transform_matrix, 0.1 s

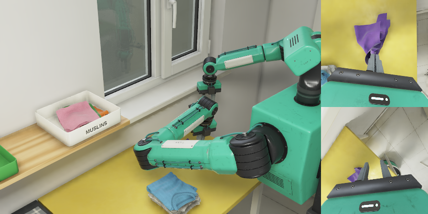R 682 -258 942, 0 0 -100, -50 -87 0, 34. L 534 -45 886, 19 -5 -98, -31 -95 -1, 2. Base. Camera -458 1077 1907, 65 -58 -49, -67 -75 0
right matrix: 0.867 -0.498 -0.003 0.682 -0.498 -0.867 0.002 -0.258 -0.003 0.000 -1.000 0.942; gripper: 0.034
left matrix: 0.931 -0.312 0.190 0.534 -0.308 -0.950 -0.050 -0.045 0.197 -0.012 -0.980 0.886; gripper: 0.002
base: 0.000 0.000 0.000

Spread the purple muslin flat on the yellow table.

left matrix: 0.927 -0.312 0.209 0.516 -0.307 -0.950 -0.055 -0.039 0.215 -0.013 -0.976 0.869; gripper: 0.004
